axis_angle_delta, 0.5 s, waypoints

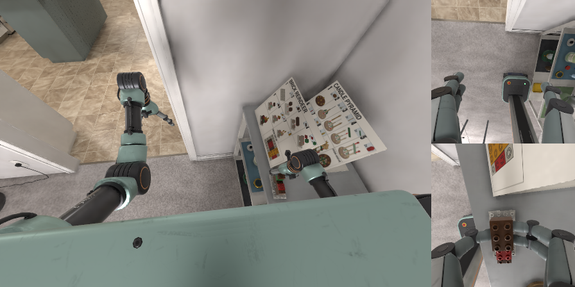R 330 -356 67, 10 -2 -100, -8 -100 1, 26, tips 0 -23 129, 12 20 130, -12 20 129. L 577 227 232, 0 0 -100, 0 -100 0, 126, tips 0 75 145, 12 -74 147, -12 -74 147. Base. Camera 117 -7 817, 49 -5 -87, -10 -99 0

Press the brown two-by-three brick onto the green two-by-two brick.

right rotation: 0.15 0.91 -0.39 0.2; gripper: 3.8; thumb: 0.0 -0.7 0.1; index: 0.0 0.7 0.1; middle: 0.0 0.7 0.1
left position: 0.0 -0.1 0.0
base: -0.1 0.0 0.0
